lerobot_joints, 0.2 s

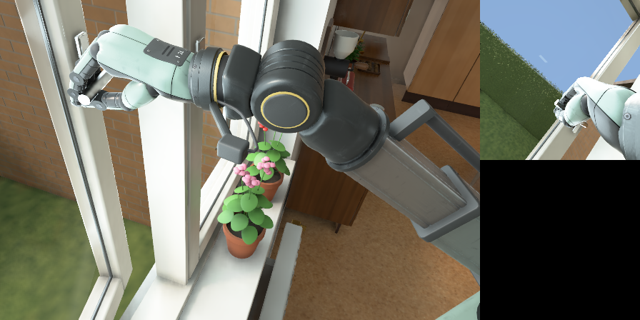R joints -62 122 140 140 -18 -39 8, 450 693 1495, 52 53 -67, 35 58 74, 0, tips 15 49 120, 21 55 125, 4 44 124, -12 51 120. Torso joints 679. Camera 78 705 1692, 67 -41 -62, -45 -89 10
{"j1.pos": -62.2, "j2.pos": 122.3, "j3.pos": 139.9, "j4.pos": 139.9, "j5.pos": -17.5, "j6.pos": -38.8, "j7.pos": 8.0, "grip.pos": 0, "thumb_x.pos": 15.4, "thumb_y.pos": 49.4, "thumb_z.pos": 120.4, "index_x.pos": 20.5, "index_y.pos": 55.0, "index_z.pos": 125.2, "middle_x.pos": 4.1, "middle_y.pos": 44.4, "middle_z.pos": 123.7, "ring_x.pos": -11.7, "ring_y.pos": 51.5, "ring_z.pos": 120.1, "t1.pos": 679.3}

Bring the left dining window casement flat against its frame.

{"j1.pos": -64.3, "j2.pos": 122.6, "j3.pos": 116.1, "j4.pos": 116.1, "j5.pos": -26.9, "j6.pos": -34.7, "j7.pos": 18.2, "grip.pos": 0, "thumb_x.pos": 19.8, "thumb_y.pos": 76.8, "thumb_z.pos": 103.4, "index_x.pos": 19.1, "index_y.pos": 32.0, "index_z.pos": 114.2, "middle_x.pos": 5.4, "middle_y.pos": 35.3, "middle_z.pos": 118.3, "ring_x.pos": -12.3, "ring_y.pos": 50.4, "ring_z.pos": 119.8, "t1.pos": 679.3}
